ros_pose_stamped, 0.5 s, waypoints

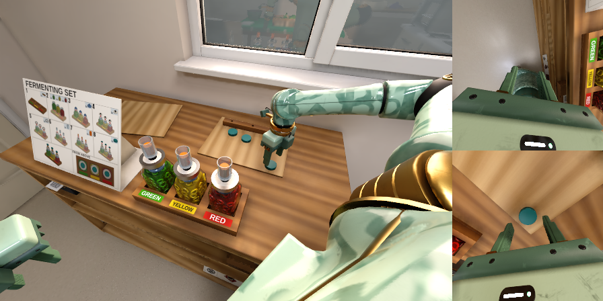R 363 -453 59, 0 0 -100, 0 -100 0, 60. L 403 149 168, 17 2 -98, 9 -100 0, 40. Base. Head -40 45. Camera 143 -52 519, 54 -45 -71, -64 -77 0
right_pose: {position: {x: 0.3634, y: -0.4530, z: 0.0594}, orientation: {x: -1.000, y: 0.000, z: 0.001, w: 0.001}}
right_gripper: {position: 0.0602}
left_pose: {position: {x: 0.4029, y: 0.1489, z: 0.1684}, orientation: {x: -0.995, y: -0.045, z: -0.087, w: 0.004}}
left_gripper: {position: 0.0403}
base: {forward: 0.0000, left: 0.0000, turn_left: 0.000}
head: {pan: -0.697, tilt: 0.787}

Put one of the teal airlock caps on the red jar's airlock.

right_pose: {position: {x: 0.3640, y: -0.4534, z: 0.0223}, orientation: {x: -1.000, y: 0.003, z: 0.002, w: 0.001}}
left_pose: {position: {x: 0.4029, y: 0.1490, z: 0.1683}, orientation: {x: -0.995, y: -0.045, z: -0.087, w: 0.004}}
base: {forward: 0.0002, left: 0.0000, turn_left: 0.000}
